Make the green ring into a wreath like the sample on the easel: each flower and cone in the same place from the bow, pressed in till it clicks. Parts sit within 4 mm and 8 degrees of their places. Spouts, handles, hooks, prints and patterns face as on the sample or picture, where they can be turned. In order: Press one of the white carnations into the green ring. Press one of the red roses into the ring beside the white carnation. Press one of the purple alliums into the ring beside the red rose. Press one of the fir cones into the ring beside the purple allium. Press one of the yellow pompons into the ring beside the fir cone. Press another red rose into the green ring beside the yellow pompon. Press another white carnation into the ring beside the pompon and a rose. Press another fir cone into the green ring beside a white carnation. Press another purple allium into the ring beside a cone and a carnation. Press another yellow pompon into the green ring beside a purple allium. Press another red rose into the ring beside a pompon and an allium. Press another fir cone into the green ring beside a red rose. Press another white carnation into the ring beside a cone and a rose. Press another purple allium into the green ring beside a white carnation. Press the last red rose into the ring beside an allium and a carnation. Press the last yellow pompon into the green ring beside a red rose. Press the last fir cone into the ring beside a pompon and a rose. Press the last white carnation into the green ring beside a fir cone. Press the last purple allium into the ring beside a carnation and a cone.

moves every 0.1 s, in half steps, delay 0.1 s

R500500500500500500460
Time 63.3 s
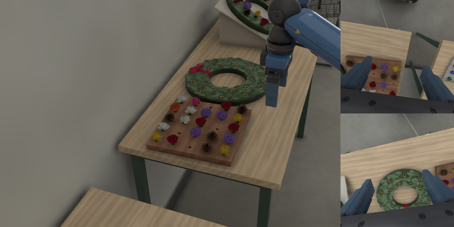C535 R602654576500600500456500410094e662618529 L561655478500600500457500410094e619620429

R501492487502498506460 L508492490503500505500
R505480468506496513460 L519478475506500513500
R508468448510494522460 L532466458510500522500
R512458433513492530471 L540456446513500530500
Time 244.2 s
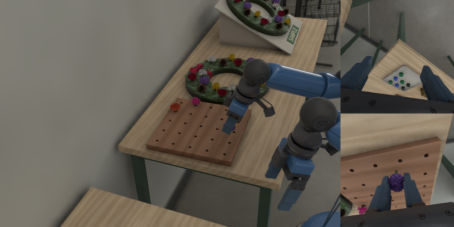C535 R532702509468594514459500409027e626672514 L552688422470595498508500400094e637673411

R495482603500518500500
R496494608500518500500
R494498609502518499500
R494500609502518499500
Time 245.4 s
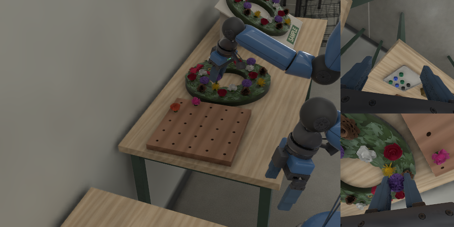C535 R529698579477594525426500433027e612668530 L552688422470595498508500400094e637673411

R496498608502518499500
R496498608500520500500
R495500606501520502500
R495500606501518502500
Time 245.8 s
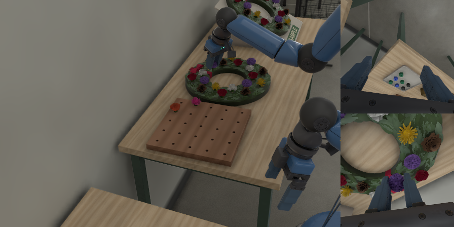C535 R528698603481594528417500445027e604663540 L552688422470595498508500400094e637673411

R495502603500516500500
R496512581500514500500
R497520554502510499500
R499514527503506501500
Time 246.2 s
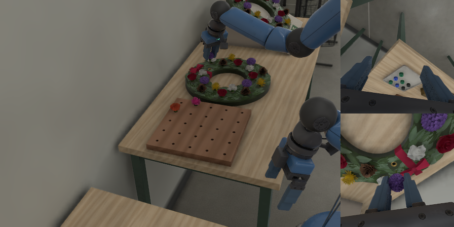C535 R528700623485594530411500455027e597655553 L552688422470595498508500400094e637673411

hold
R501500497500500500500
hold
R500504500
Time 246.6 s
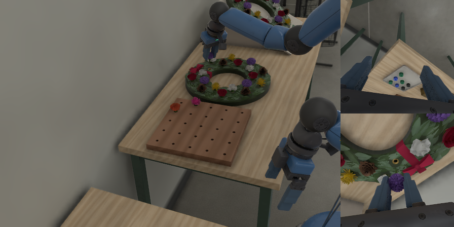C535 R528701625485594531410500456027e596654554 L552688422470595498508500400094e637673411

R498522501
R500540500500500500490
R499544498500500500490
R499536498500500500490
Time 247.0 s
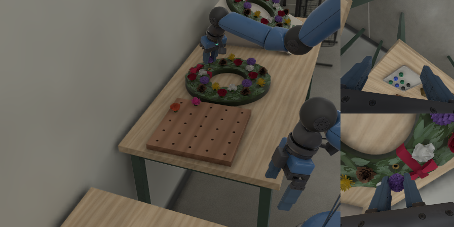C535 R527707625485594531410500456027e596654554 L552688422470595498508500400094e637673411

R500522500
R503514501
R503510501500500500490
R500506500
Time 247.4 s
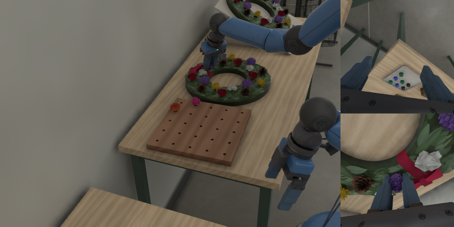C535 R528712625485594531410500456022e596654554 L552688422470595498508500400094e637673411

R500506500
R500508500
R500514500500500500490
R500518500
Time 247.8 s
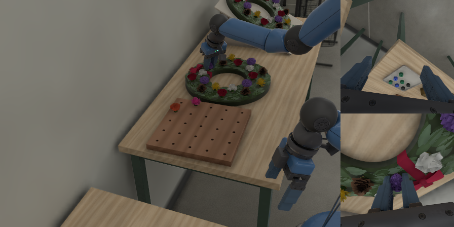C535 R527713625485594531410500456021e596653554 L552688422470595498508500400094e637673411

R502524499
R502530499
hold
hold
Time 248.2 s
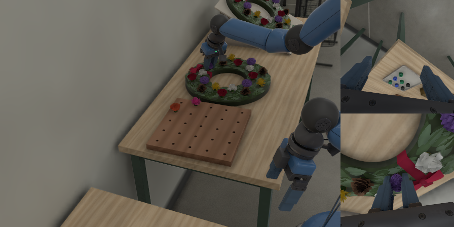C535 R527713625484594532410500456020e596653554 L552688422470595498508500400094e637673411

R502514499
R502500499
R502496499
hold
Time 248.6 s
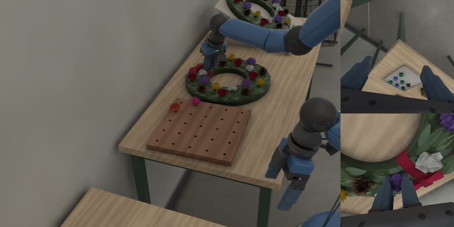C535 R527713625485594531410500456020e596654554 L551688422470595498508500400094e637673411

hold
R500500500
R500506500500500500513
R502508499
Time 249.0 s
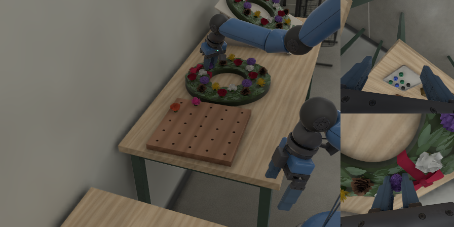C535 R527713625485594531410500456020e596654554 L552688422470595498508500400094e637673411

hold
R500504500
R498496501500500500513
R500468500
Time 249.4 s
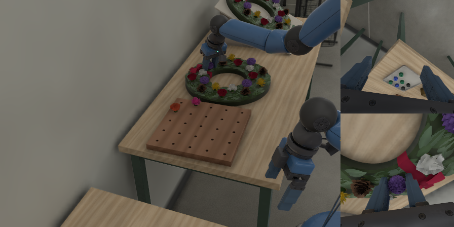C535 R527714625485594531410500456040e596654554 L552688422470595498508500400094e637673411

R497438499
R499430498500498500500
R502430496500496500540
R507420488503494501540
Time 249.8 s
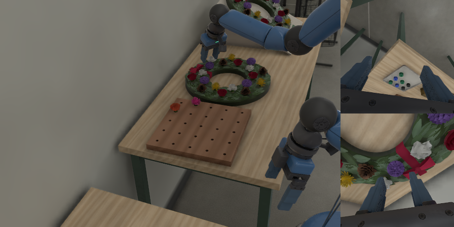C535 R527702625485594531411500455053e596654554 L552688422470595498508500400094e637673411

R514410477504490502534
R526418455504488502500
R536434434504486502500
R543454420504486502500
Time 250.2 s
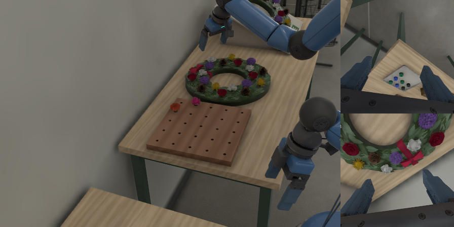C535 R532684617481593532414500448094e599657551 L552688422470595498508500400094e637673411

R548468412504488502500
R550480408503490501500
R553488409501492502500
R552492407501492502500
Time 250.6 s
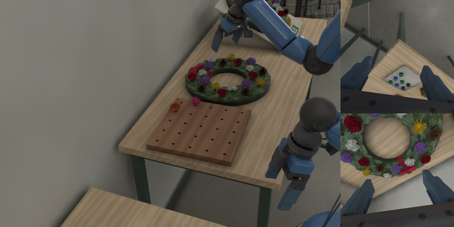C535 R542677598476591533419500441094e609665540 L552688422470595498508500400094e637673411

R552494407503492501500
R552496407503492501500
R551498410501494502500
R541500423500494500500
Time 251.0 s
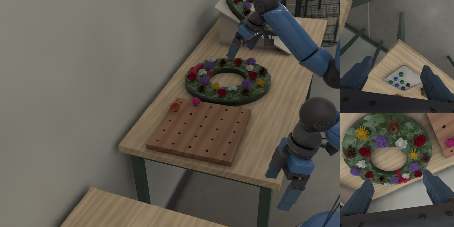C535 R553675578473590533423500436094e622671528 L552688422470595498508500400094e637673411

R531502444500496500500
R516502470500498500500
R505502490
hold
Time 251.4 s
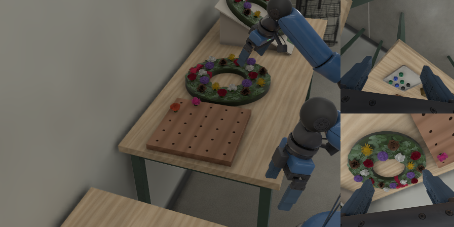C535 R559675568471590533425500434094e631673521 L552688422470595498508500400094e637673411

hold
hold
hold
hold
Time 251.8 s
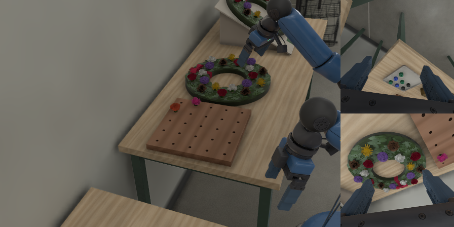C535 R559675568472590533425500434094e631673521 L552688422470595498508500400094e637673411

hold
hold
hold
hold
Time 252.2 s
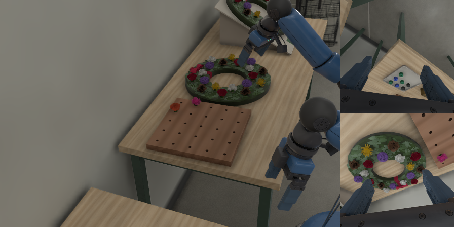C535 R559675568472590533425500434094e631673521 L552688422470595498508500400094e637673411

hold
hold
hold
hold
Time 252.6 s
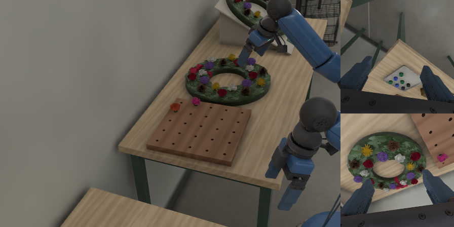C535 R559675568472590533425500434094e631673521 L552688422470595498508500400094e637673411

done
